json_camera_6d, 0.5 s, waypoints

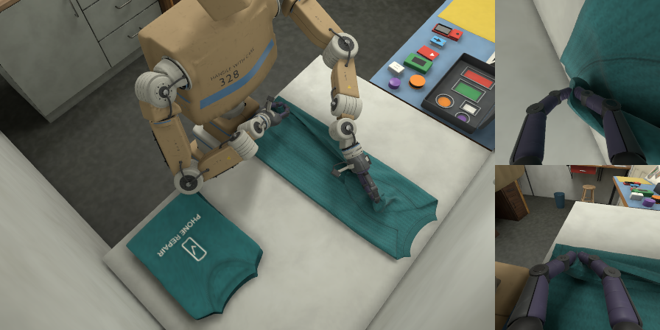R 129 -218 1410, 51 -46 73, 84 44 -31, 0, tips 0 -10 147, 0 7 147. L 392 104 1183, 43 90 5, 0 -6 100, 0, tips 0 2 145, 0 -14 145. Base. Camera 1163, -6 -49 -87
{"right": {"position": [0.129, -0.218, 1.410], "rotation": [0.180, -0.773, -0.608, 0.843, 0.440, -0.310], "gripper": 0.000, "thumb": [0.000, -0.010, 0.147], "index": [0.000, 0.007, 0.147]}, "left": {"position": [0.392, 0.104, 1.183], "rotation": [-0.901, 0.433, 0.028, 0.003, -0.059, 0.998], "gripper": 0.000, "thumb": [0.000, 0.002, 0.145], "index": [0.000, -0.014, 0.145]}, "base": [0.000, 0.000, 0.000]}

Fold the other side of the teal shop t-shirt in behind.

{"right": {"position": [0.128, -0.215, 1.412], "rotation": [0.171, -0.763, -0.623, 0.843, 0.441, -0.308], "gripper": 0.000, "thumb": [0.000, 0.020, 0.129], "index": [0.000, -0.033, 0.119]}, "left": {"position": [0.387, 0.109, 1.188], "rotation": [-0.902, 0.425, 0.073, 0.037, -0.094, 0.995], "gripper": 0.000, "thumb": [0.000, -0.022, 0.129], "index": [0.000, 0.021, 0.124]}, "base": [0.000, 0.000, 0.000]}
